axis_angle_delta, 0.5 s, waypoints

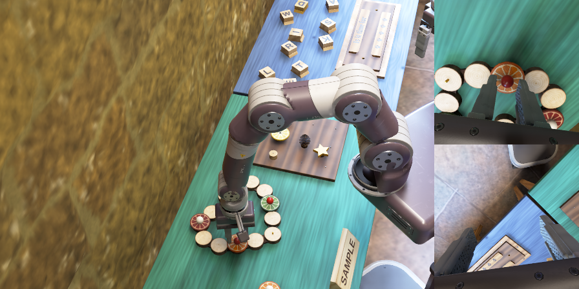R 313 -270 279, 0 0 -100, 0 100 0, 94. L 254 452 50, -1 -1 -100, 53 85 -1, 30. Base. Camera -465 890 1376, 57 -33 -75, -56 -83 -7

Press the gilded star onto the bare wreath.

right position: 0.0 -0.1 0.0; rotation: 0.78 -0.63 0.05 0.1
left position: 2.0 -7.9 2.9; rotation: 0.01 -0.02 1.00 4.8
base: 0.0 0.0 0.0
